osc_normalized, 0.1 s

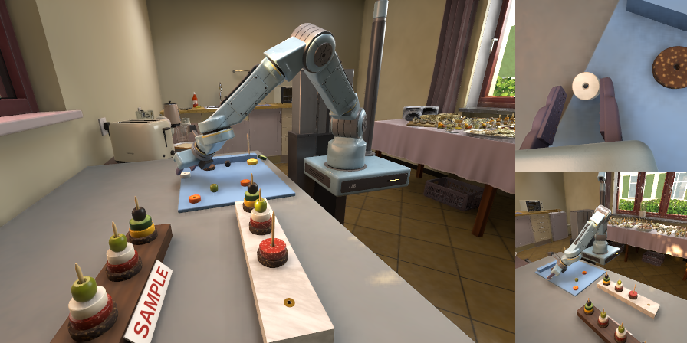R 130 -610 40, -60 -43 -68, -58 81 0, 41. Camera 903 -577 269, -92 22 -32, 24 97 -4

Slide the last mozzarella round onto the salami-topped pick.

[-0.003, -0.010, -0.013, 0.000, 0.000, 0.000, -0.13]
